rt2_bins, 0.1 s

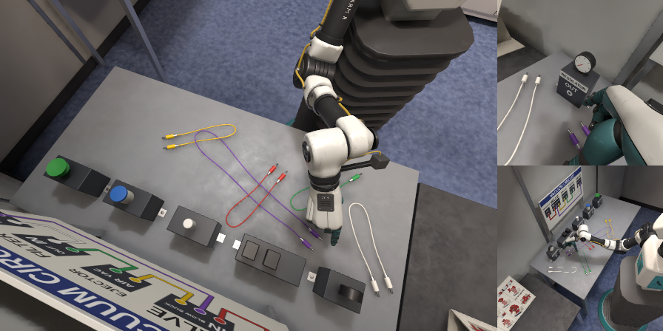R 545 -265 130, 6 34 -94, 99 -17 0, 72, tips 15 -12 123, 15 106 124, 6 43 75, -10 40 66, -21 39 60. Base. Camera 611 -485 718, -35 2 -94, 5 100 0

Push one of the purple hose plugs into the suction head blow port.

0 128 128 128 128 128 128 65 128 128 128 128 128 128 128 128 128 128 128 128 128 128 128 132 128 128
